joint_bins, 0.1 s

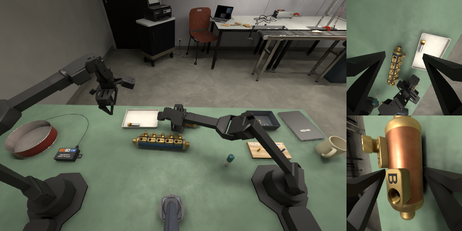R joints 58 52 53 -36 90 -9, 435 -91 31, 39 -49 -78, -84 17 -52, 66. L joints 38 4 80 1 99 -46, 346 239 247, -7 3 -100, 99 9 -6, 66. Camera -82 -3 666, 66 -3 -75, -4 -100 0

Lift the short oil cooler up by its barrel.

128 128 129 128 127 128 213 128 128 128 128 128 128 255
